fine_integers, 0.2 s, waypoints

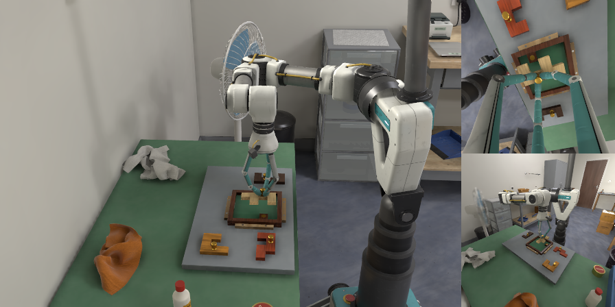R 407 -38 897, 0 4 -100, 54 -84 -3, 8, tips 0 -10 198, 8 5 199, -10 5 199. Base. Camera 548 1109 1708, -4 -86 -51, -100 6 -3
40678,-3833,89723,-29746,-8761,-264,784,0,-955,19822,846,532,19866,-1008,536,19858,0,0,0

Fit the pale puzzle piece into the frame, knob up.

40545,-2248,88092,-30246,-8503,28,405,0,435,19267,-1035,-602,19000,890,-463,19058,0,0,0
